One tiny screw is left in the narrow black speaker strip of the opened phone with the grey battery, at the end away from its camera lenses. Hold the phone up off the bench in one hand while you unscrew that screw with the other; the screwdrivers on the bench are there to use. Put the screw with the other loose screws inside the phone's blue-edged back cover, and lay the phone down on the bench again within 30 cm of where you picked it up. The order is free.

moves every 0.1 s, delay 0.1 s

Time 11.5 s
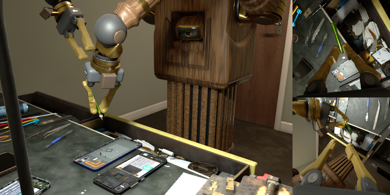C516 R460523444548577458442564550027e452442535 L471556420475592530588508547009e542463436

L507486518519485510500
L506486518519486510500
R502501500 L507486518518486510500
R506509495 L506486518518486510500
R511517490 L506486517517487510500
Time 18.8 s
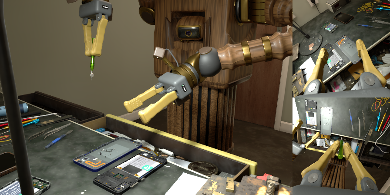C516 R468522426495597475430515570008e495432507 L496550393421546459457506590081e613501405

L514507478499474506500
L514508478499474506500
L512513478499476505500
L510524479500479504500
L506531482500485503500
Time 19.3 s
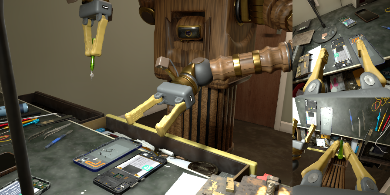C516 R468522426495597475430515570008e495433507 L501554383436540434429502570081e610510407

L502533488500491502500
L500526493
L500516498
hold
hold
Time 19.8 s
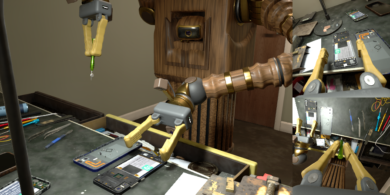C516 R468522426495597475430515570008e495432507 L501565379443538427421500562081e605517408

hold
hold
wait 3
R502500502
hold
hold
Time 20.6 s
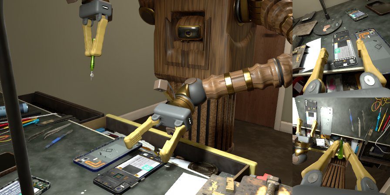C516 R468522426495597475430515570008e495433507 L501565379443538428422500562081e605517409

hold
L501505502499500501500
L501510503
L501514503
L501512503
L501509502499499500500
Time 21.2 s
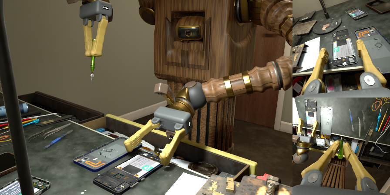C516 R468522426495597475430515570008e495433507 L501568379442537427422500562081e604519409

hold
L501501501
L501499501500500500500
L501499501
L501499501500500500487
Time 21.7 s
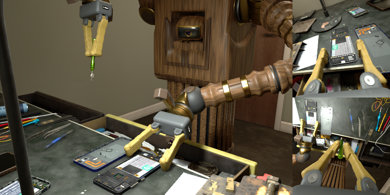C516 R468522426495597475430515570008e495433507 L501570379443537427421500561081e603520410

hold
hold
hold
L503499504
L507499509
L512499514
